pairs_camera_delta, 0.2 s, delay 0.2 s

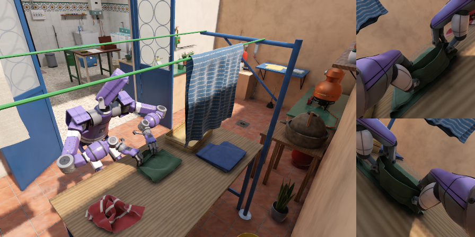R -256 291 1385, 40 86 32, 86 -23 -46, 0, tips 17 47 120, 21 62 126, 3 58 125, -13 55 122. L -184 244 1475, 21 97 11, -48 0 88, 0, tips 15 -46 121, 22 -61 126, 4 -60 125, -13 -54 122. Base. Camera 995, 4 -87 -50

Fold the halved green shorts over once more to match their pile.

R: position x=+0 y=+0 z=+0 grip=+32 thumb thumb_x=-2 thumb_y=-26 thumb_z=+4 index index_x=+0 index_y=+6 index_z=-1 middle middle_x=+1 middle_y=+10 middle_z=+1 ring ring_x=+0 ring_y=+13 ring_z=-1 | L: position x=+0 y=+1 z=+0 grip=+32 thumb thumb_x=+0 thumb_y=+23 thumb_z=+3 index index_x=-2 index_y=-8 index_z=-1 middle middle_x=+0 middle_y=-9 middle_z=-1 ring ring_x=+0 ring_y=-13 ring_z=+0 | base forward=+0 left=+0 turn_left=+0.0
